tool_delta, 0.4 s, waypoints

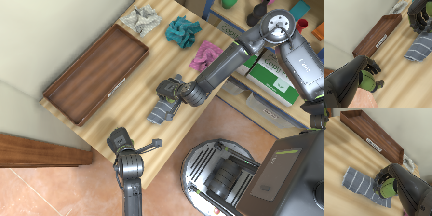R 26 867 263, 5 100 -5, -77 7 63, 12, tips 14 33 124, 21 61 126, 4 60 125, -13 60 122, -27 61 109. L -125 843 92, 0 100 -1, 53 -1 -85, 26, tips 15 -26 125, 21 -67 125, 4 -68 125, -12 -68 122, -28 -69 110. Base. Camera 933, 1 97 25, 100 -1 0

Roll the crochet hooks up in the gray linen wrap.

R496501515522499500504t501499500i500502500m500503500r500502500l500504500 L500500500500500500501t500499500i500500500m500500500r500500500l500500500 B500500500
